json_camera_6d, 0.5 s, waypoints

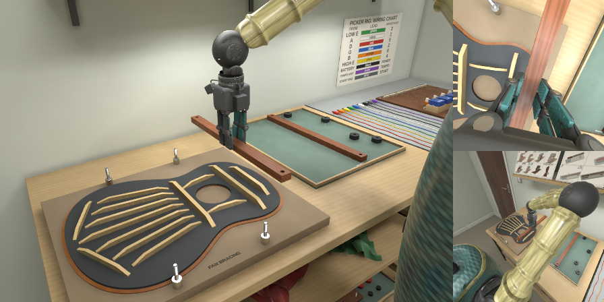R 16 -33 913, 3 89 45, 85 -26 46, 28. Base. Camera 501, -2 -89 -45
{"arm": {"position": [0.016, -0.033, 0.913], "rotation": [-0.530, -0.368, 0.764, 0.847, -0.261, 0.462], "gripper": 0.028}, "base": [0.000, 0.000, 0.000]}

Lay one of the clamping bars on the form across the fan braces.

{"arm": {"position": [-0.118, 0.033, 0.787], "rotation": [-0.543, -0.364, 0.757, 0.839, -0.263, 0.476], "gripper": 0.000}, "base": [0.000, 0.000, 0.000]}
